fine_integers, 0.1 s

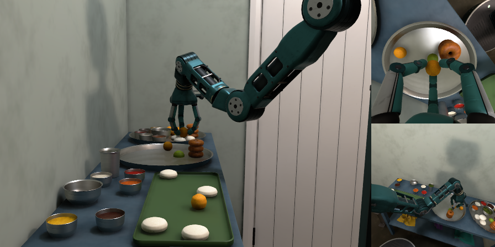R 453 -381 95, 0 1 -100, -27 96 1, 30, tips 0 -24 152, 20 12 152, -20 12 153. Base. Camera 343 953 323, 8 -99 -15, -100 -8 1
45340,-38053,9453,4201,-31117,-147,3020,0,-2353,15195,2013,1162,15205,-2029,1172,15256,0,0,0

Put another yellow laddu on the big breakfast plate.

46549,-42574,8495,2857,-31262,-18,1553,0,-1970,14989,1412,762,15005,-1338,777,15000,-20,0,-1
